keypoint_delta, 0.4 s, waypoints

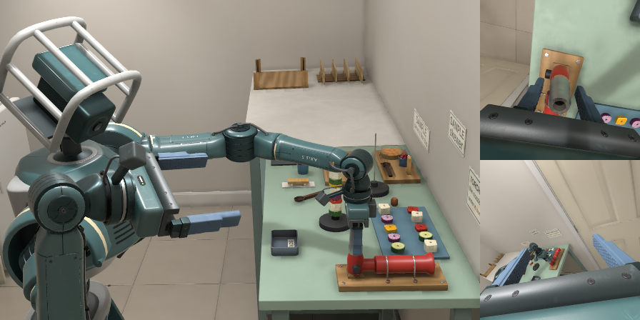R -56 348 751, 88 17 45, 37 34 -86, 110. L 240 767 1296, 0 100 0, 8 0 100, 55. Base. Camera 1754, -2 38 93, 100 6 0

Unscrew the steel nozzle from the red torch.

R500500500 L500509500499500492501500508 B500500500
